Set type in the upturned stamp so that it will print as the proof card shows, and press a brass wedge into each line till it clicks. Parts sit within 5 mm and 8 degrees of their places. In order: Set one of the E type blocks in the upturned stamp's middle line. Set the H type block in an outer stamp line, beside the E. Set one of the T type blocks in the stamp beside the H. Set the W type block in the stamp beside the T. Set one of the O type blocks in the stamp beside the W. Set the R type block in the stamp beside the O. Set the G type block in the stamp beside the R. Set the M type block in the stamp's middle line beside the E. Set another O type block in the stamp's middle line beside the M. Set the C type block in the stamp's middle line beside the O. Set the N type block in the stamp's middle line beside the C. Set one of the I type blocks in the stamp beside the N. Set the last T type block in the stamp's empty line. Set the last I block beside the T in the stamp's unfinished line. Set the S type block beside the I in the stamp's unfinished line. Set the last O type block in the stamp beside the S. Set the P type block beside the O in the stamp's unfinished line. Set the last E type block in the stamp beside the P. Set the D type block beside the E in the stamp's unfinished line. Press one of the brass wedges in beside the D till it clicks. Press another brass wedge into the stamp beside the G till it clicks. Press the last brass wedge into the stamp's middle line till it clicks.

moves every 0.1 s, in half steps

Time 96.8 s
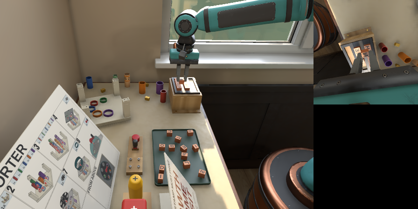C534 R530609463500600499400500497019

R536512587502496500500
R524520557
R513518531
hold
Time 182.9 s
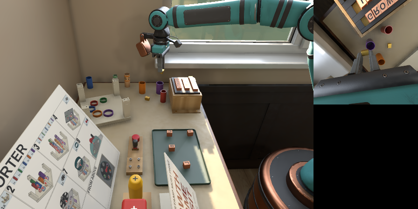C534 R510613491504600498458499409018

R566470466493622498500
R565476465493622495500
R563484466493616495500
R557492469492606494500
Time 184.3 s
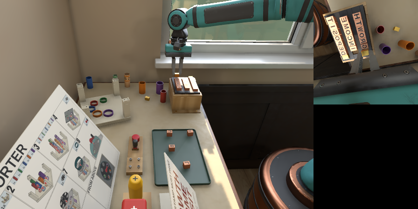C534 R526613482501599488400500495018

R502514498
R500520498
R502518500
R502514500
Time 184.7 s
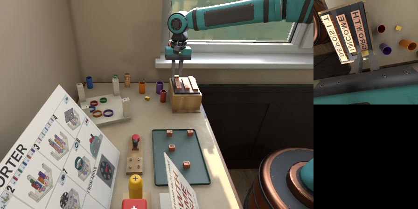C534 R526616482501600491400500495018

R504506500
R504504498
R504502498
R502502498
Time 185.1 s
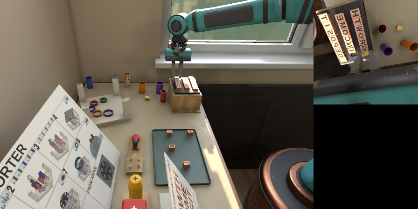C534 R526617482501600491400500495018

hold
R502500498500500500510
R502498498500500500505
hold
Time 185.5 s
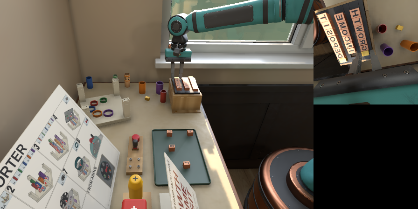C534 R526618482500600491400500495025

hold
R502498498502500500500
R502498498504500500500
R502498498506500500500
R502498498508500500500
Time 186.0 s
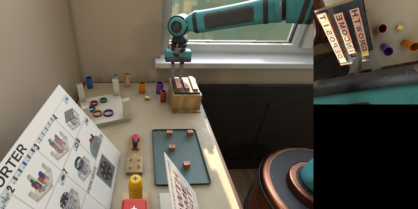C534 R526618482500600493400500495023

R500498498510500500500
R500498496510500500500
R500498496510500500500
hold
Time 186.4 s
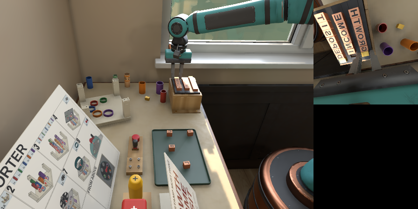C534 R526618482500600498400500495023

hold
R502496498502500502500
hold
R502496498502500500476
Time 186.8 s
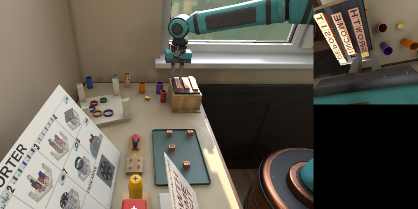C534 R526618482500600500400500495023

hold
R502498498500500500500
hold
R502500500
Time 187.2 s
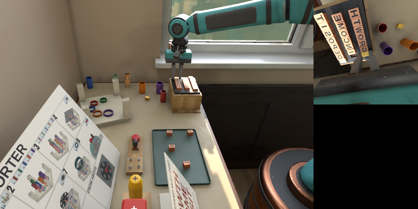C534 R526618482500600500400500495018

R502504500
R502510498
R502520498
R502524498
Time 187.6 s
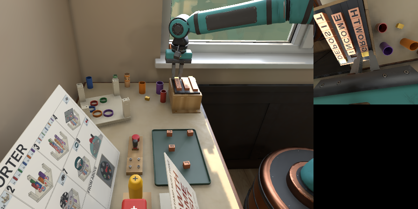C534 R526618482499600500400499495018

hold
hold
hold
R502510498
R502500498
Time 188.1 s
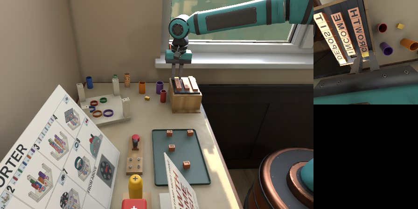C534 R526618482499600500400499495018

R502496498
R502494498
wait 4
R502492498
hold
R502492498
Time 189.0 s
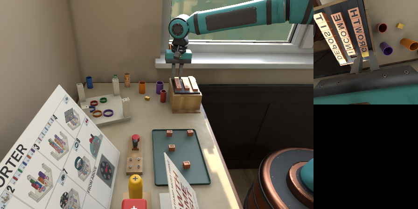C534 R526618482500600500400500495018

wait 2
R502496498
R502498498500500500510
R502498498500500500505
hold
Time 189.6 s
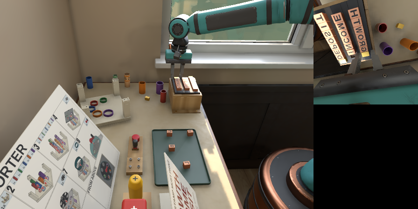C534 R526618482499600500400499495024

hold
R502494498
R502474498
R494452496500504500503
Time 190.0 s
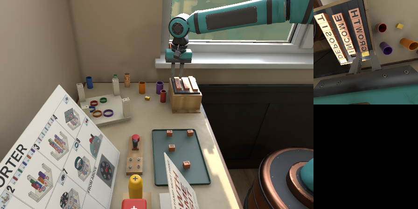C534 R526616482500600500400500495023

R453444484500524500500
R405458468500544500500
R369510458500560498500
R359564454500564500500
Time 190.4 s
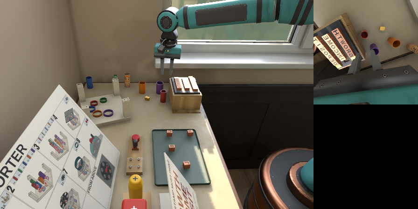C534 R511612477500600500402500519026

R377600460500556500500
R401608465498546500500
R435592477498532501500
R462572485499520503500
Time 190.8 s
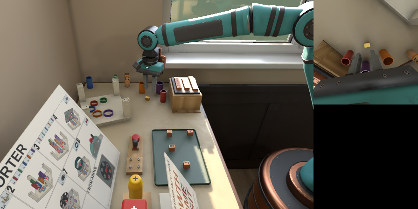C534 R495629472501600500410501544026

R483542492501510502500
hold
R499504498
hold
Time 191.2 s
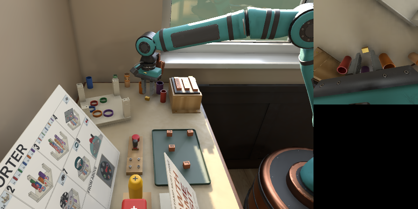C534 R494633472500600500411500546026

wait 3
R502498499
hold
hold
R501506497500498500500
R503514496500496500500
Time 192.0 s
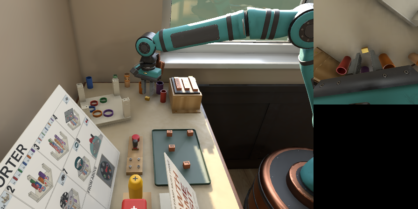C534 R494634472500600500411500546026

R503522496
R503522496
R501518497
R501512497
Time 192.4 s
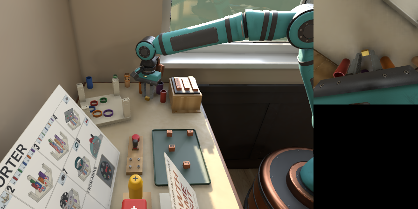C534 R494638471500600500410500544026

R502506499
R502502499500500500473
R502500499
hold
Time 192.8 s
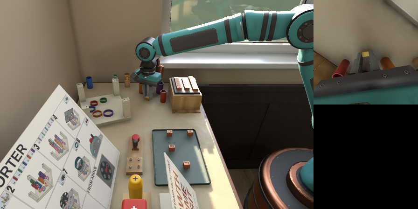C534 R494639471500600500410500544019

hold
R502494499
R502474499
R506446499
R529412505501490502500
R558388514501480502500
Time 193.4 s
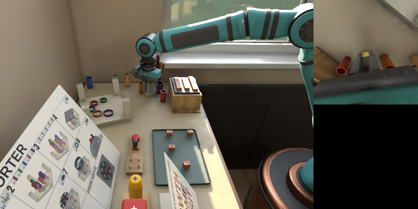C534 R494633472500600500410500543018

R588380522500470500500
R605384526500464500500
R621406530500458500500
R633428532500454500500
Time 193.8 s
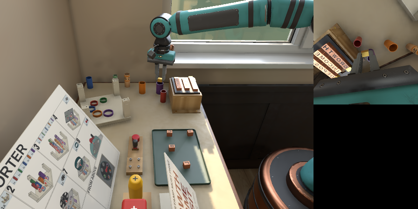C534 R510614476499600500403499525018

R635458533500454500500
R624482529502458498500
R595506523502466498500
R565520516502478498500
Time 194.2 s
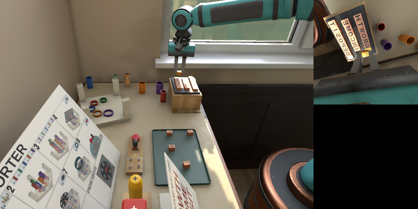C534 R529610481499600500400499503018

R536518508500488500500
hold
R508500498500498500500
hold
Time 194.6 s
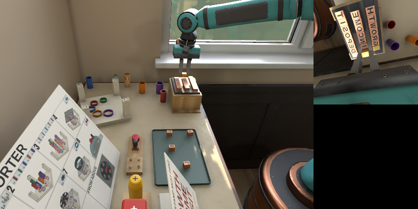C534 R535612482500600500400500496018

R502498498
hold
R500500500
R500506500502500500500
R500514498
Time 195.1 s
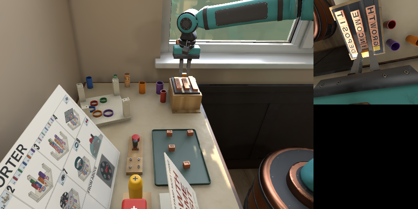C534 R535613482500600500400500496018

R500520498
R502520498502500500500
R504516498
R504510498
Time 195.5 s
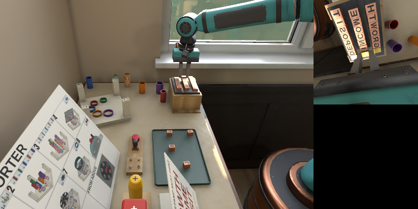C534 R535617482500600501400500496018

R504504498
R504504498
R502508498
R502512498
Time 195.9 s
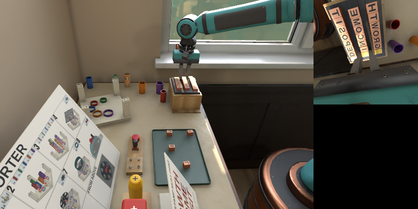C534 R535618482500600501400500496018

R500518498
R500524498
hold
R502522498
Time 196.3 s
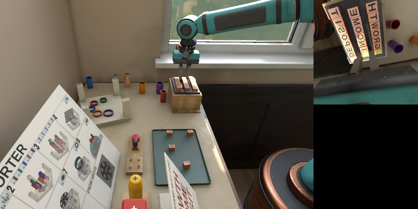C534 R535618482500600501400500496018

hold
hold
R502510498
R502500498
R502496498
R502494498
hold
hold
R502494498
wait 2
R502496498
R502496498500500500510
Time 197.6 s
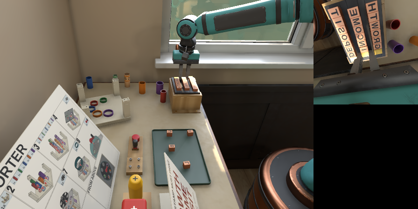C534 R535619482500600501400500496018

R502496498500500500505
hold
hold
R502486500
R502464498
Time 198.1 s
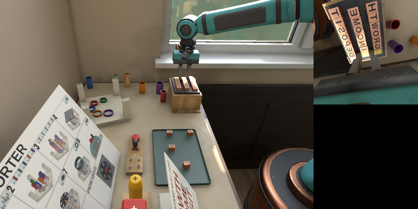C534 R535618482500600501400500496023

R502434492500500500540
R503410480500500502540
R503400468498500500534
R504400462
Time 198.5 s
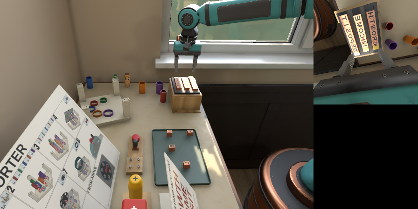C534 R535606480500600501400500496070

R502414464498500500500
R501430470
R503454480
R503474488
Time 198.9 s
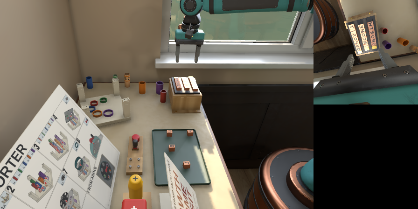C534 R535594475500600501400500496070

hold
hold
hold
hold
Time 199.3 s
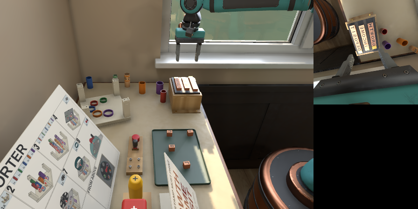C534 R535593475500600500400500496070

hold
hold
hold
hold
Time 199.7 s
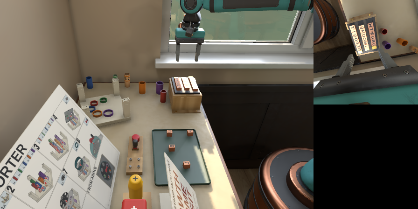C534 R535593475500600500400500496070

hold
hold
hold
hold
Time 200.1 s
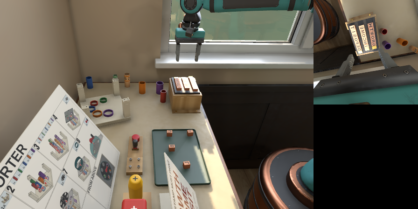C534 R535593475500600500400500496070

done
